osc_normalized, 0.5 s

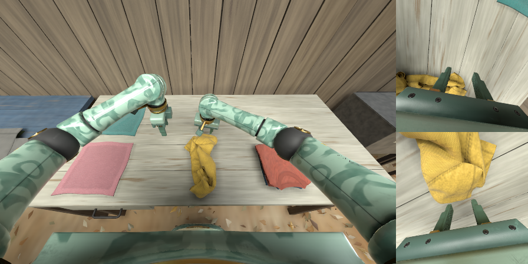R 565 -40 843, 20 1 -98, 20 98 5, 44. L 507 146 933, 4 1 -100, 100 3 4, 50. Base. Head 0 52. Camera 136 0 1381, 61 0 -79, 0 -100 0

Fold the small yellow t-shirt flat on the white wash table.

[-0.007, 0.024, -0.151, 0.000, 0.000, 0.000, 0.20, 0.000, 0.000, 0.000, 0.000, 0.000, 0.000, 0.10, 0.000, 0.000, 0.000, 0.000, 0.000]
